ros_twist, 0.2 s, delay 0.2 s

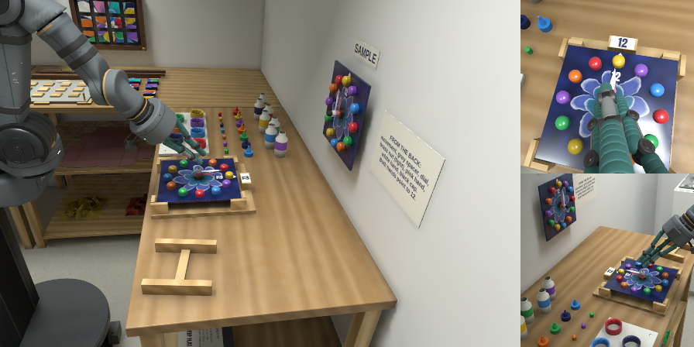R 556 -10 104, 62 26 -74, 69 -64 34, 16. Camera 551 -884 591, 18 83 -52, 98 -17 6

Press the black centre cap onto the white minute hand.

twist: {linear: {x: -0.002, y: 0.002, z: -0.002}, angular: {x: 0.00, y: 0.00, z: 0.00}}
gripper: {position: 0.009}
